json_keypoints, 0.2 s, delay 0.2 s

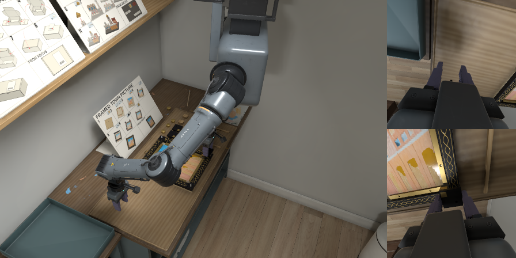R 110 -56 72, 0 -1 -100, -29 -96 0, 49. L 451 365 104, 0 0 -100, -30 -95 0, 42. Base. Camera 28 1192 1370, 9 -73 -68, -99 -15 2
{"right": {"points": [109.9, -55.7, 192.0, 120.2, -23.1, 71.8, 99.9, -89.5, 72.2]}, "left": {"points": [451.2, 364.7, 224.2, 442.2, 335.0, 104.2, 460.7, 394.3, 104.2]}, "base": [0.0, 0.0, 0.000]}

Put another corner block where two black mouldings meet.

{"right": {"points": [109.8, -56.4, 190.0, 118.7, -27.7, 70.0, 101.3, -84.5, 69.9]}, "left": {"points": [451.0, 364.5, 224.1, 441.9, 334.7, 104.1, 460.4, 394.1, 104.1]}, "base": [-0.1, 0.0, 0.000]}
